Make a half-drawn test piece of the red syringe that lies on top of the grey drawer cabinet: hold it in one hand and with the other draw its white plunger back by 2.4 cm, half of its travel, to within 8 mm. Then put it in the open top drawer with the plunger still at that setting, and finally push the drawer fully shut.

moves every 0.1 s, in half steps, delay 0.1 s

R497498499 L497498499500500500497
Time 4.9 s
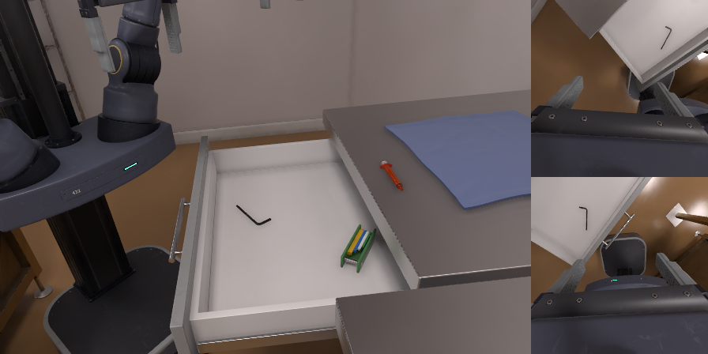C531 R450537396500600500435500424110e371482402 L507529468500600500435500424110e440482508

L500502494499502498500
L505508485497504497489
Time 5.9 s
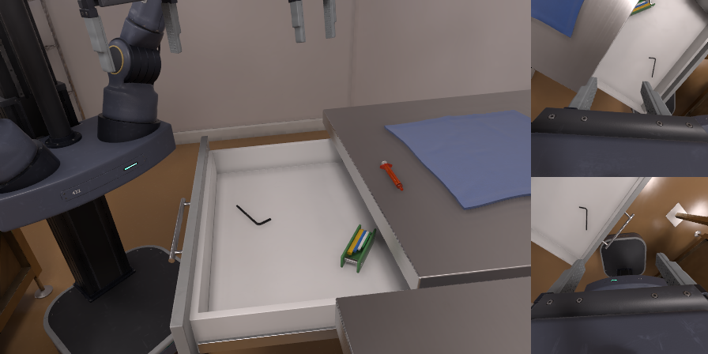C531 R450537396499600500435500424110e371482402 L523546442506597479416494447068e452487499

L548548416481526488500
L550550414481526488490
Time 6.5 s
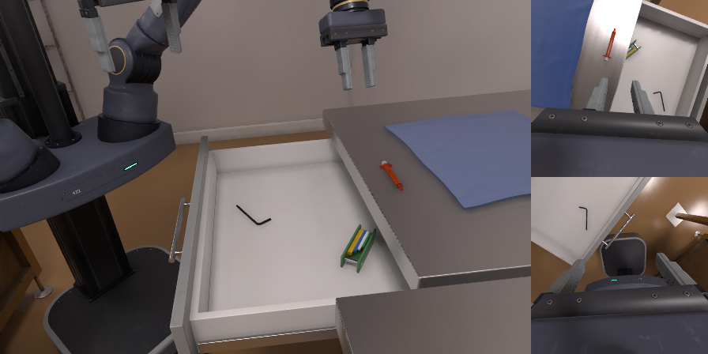C531 R450537396500600500435500424110e371482402 L539562415507589456403495475036e469502488

L541550425482522492500
L534554435486518490500
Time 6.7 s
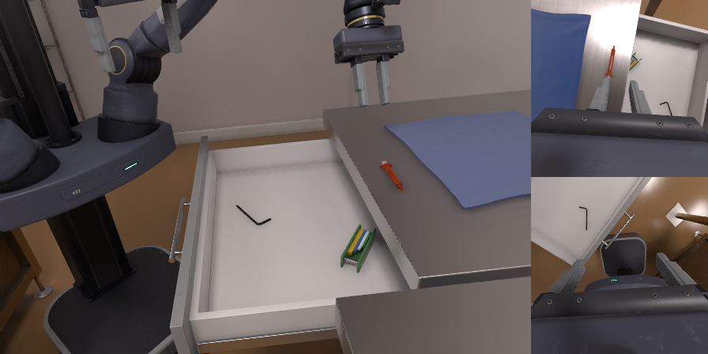C531 R450537396500600500435500424110e371482402 L544568406505586449401497484030e475510483

L524554449488514491500
L512556464
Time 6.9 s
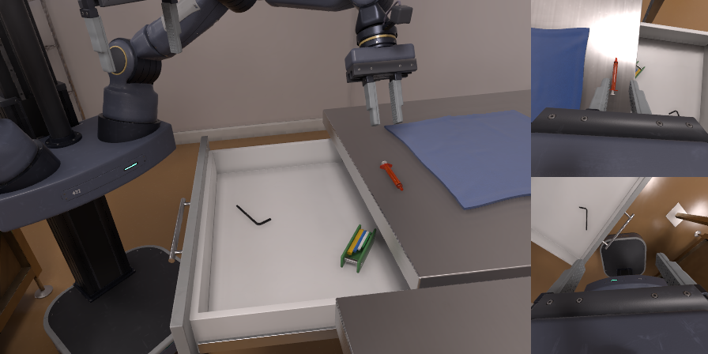C531 R450537396499600500435500424110e371482402 L548574400504583445400499491030e480518478

L506556475497502499500
L500550483
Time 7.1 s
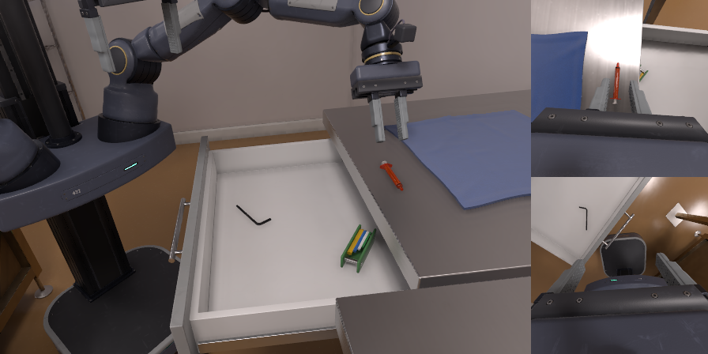C531 R450537396499600500435500424110e371482402 L549580396504582443400500493030e482524475

L498538490
L498524494499500498500
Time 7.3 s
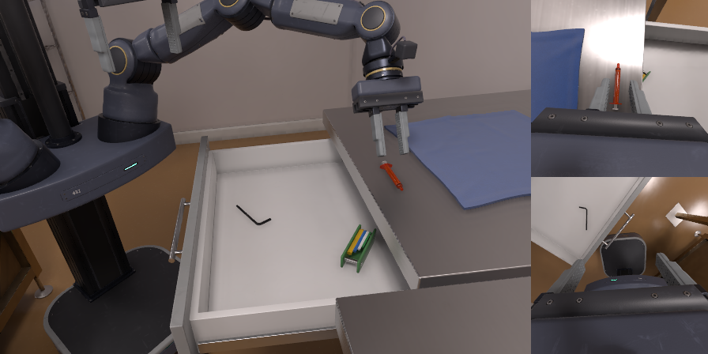C531 R450537396499600500435500424110e371482402 L549586395504582443400500493030e483527474

L497512497
hold
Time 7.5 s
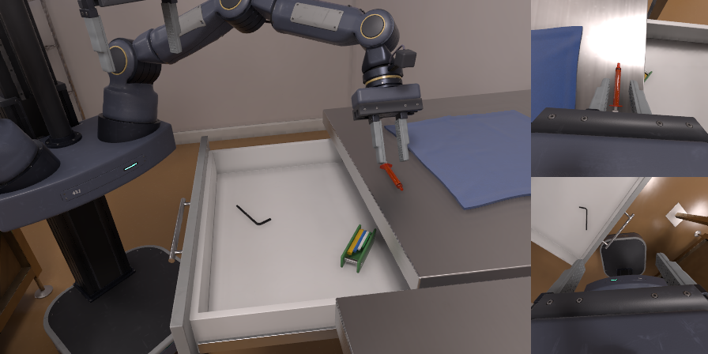C531 R450537396499600500435500424110e371482402 L549588394504582443400500493030e484529473

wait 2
L497498499
hold
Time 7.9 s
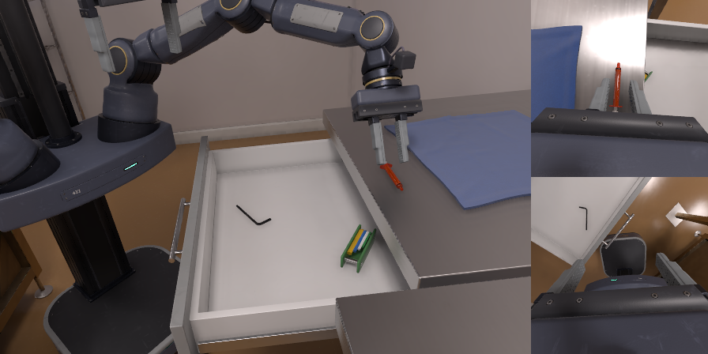C531 R450537396499600500435500424110e371482402 L549589394504582443400500493030e484529473

L497502499
L499506498
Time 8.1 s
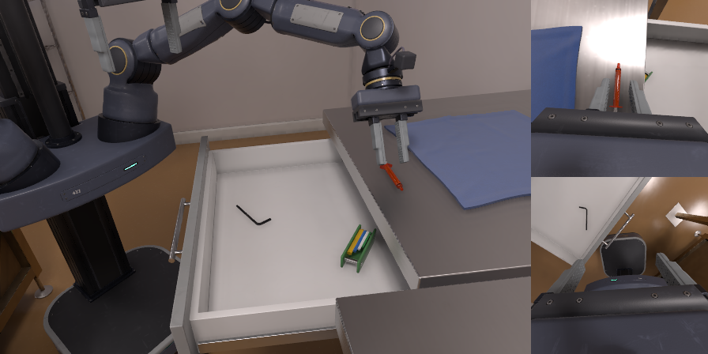C531 R450537396499600500435500424110e371482402 L549589394504582443400500493030e484529473

L499508498
L499508496
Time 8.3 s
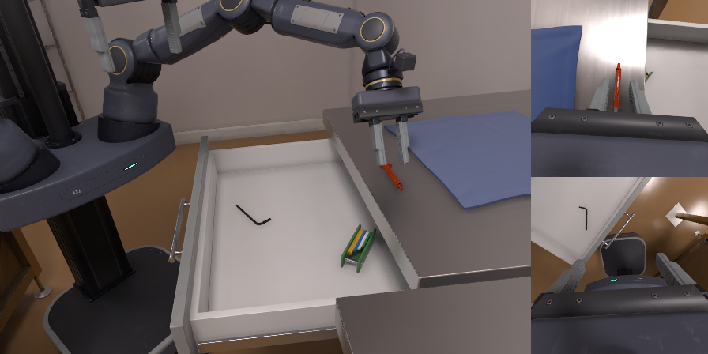C531 R450537396499600500435500424110e371482402 L550589394504582443400500493030e484530473

L499508496
L499508496
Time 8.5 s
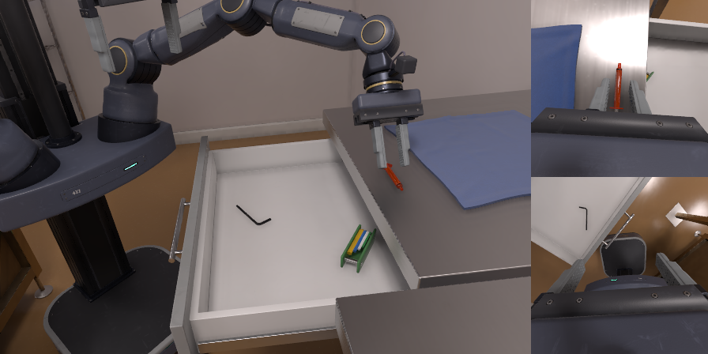C531 R450537396499600500435500424110e371482402 L550590393504582443400500493030e484531472

L499508498
L499508498
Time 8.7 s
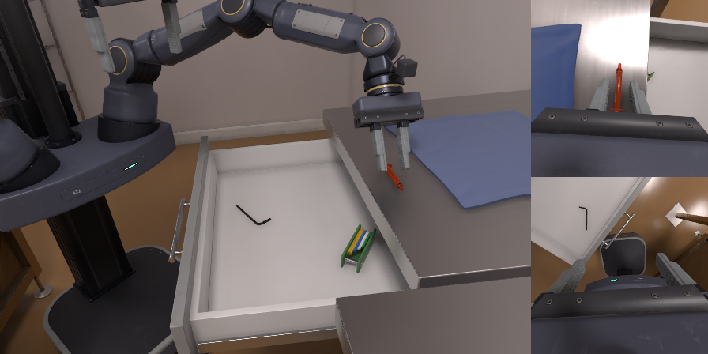C531 R450537396499600500435500424110e371482402 L550592393504582443400500493030e484531472

L499508496
L497508497
